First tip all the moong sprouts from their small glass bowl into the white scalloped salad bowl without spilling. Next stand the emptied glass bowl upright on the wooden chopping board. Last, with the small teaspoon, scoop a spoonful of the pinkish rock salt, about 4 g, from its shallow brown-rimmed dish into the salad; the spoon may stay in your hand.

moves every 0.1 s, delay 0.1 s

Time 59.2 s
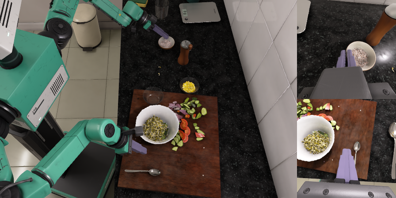C558 R497721331551586505500506400000e416658274 L525743495577563488499481402004e422659483

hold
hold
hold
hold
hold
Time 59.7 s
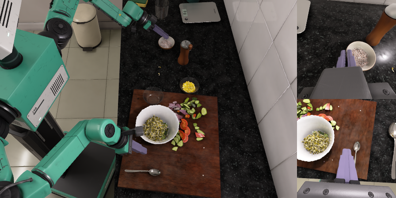C558 R497721331551586505500506400000e416658274 L525743495577563488499481402004e422659483

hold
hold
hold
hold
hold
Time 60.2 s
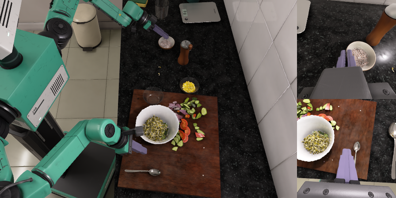C558 R497721331551586505500506400000e416658274 L525743495577563488499481402004e422659483

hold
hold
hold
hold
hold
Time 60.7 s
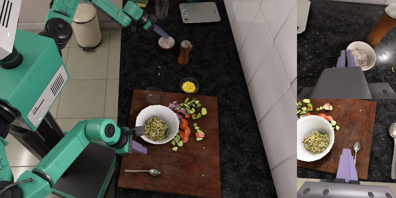C558 R497721331551586505500506400000e416658274 L525743495577563488499481402004e422659483

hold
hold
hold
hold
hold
